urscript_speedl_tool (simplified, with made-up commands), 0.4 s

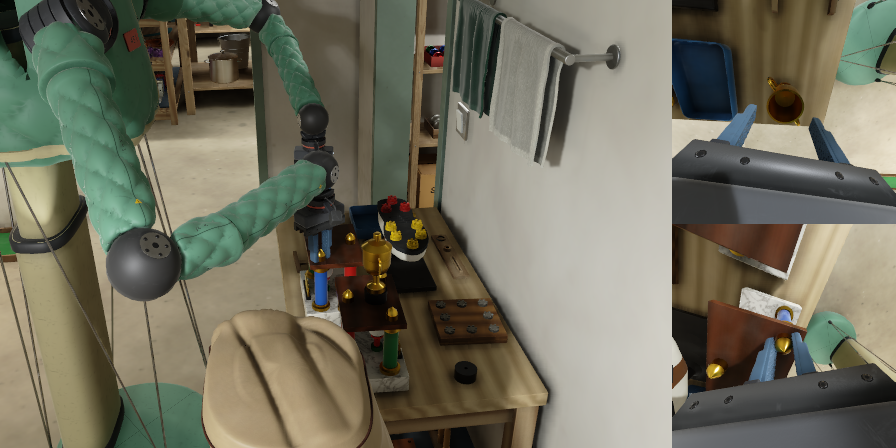R -39 795 1366, 0 100 0, -78 0 -63, 23. L -67 839 1835, 0 100 0, -100 0 3, 74. Base. Camera 980, 0 46 89, 100 0 0

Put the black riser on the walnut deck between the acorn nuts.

right: speedl(in_tool([0.000, -0.001, 0.001, 0.00, 0.00, 1.35]), a=5)
right: rq_move(166)
left: speedl(in_tool([0.000, 0.000, 0.000, 0.00, 0.00, 0.00]), a=5)
left: rq_move(83)
set_base([0.000, 0.000, 0.000])
